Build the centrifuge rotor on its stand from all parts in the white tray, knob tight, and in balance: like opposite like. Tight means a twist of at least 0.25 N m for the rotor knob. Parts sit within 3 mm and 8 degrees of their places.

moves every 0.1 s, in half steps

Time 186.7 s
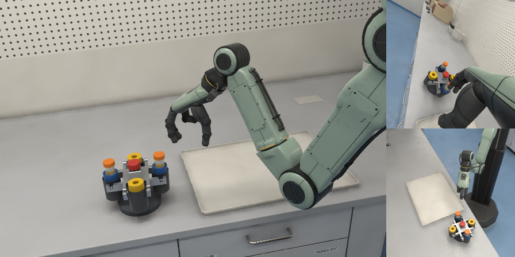C527 R488631491501600500411501546070t520512649i531601650m508600650r487548580e554639441

hold
hold
hold
hold
hold
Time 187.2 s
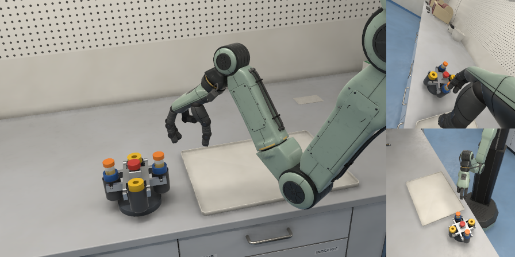C527 R488631491501600500411501546070t520512649i531601650m508600650r487548580e554639441

hold
hold
hold
hold
hold
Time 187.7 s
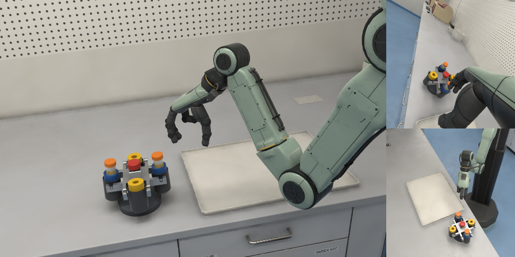C527 R488631491501600500411501546070t520512649i531601650m508600650r487548580e554639441

done
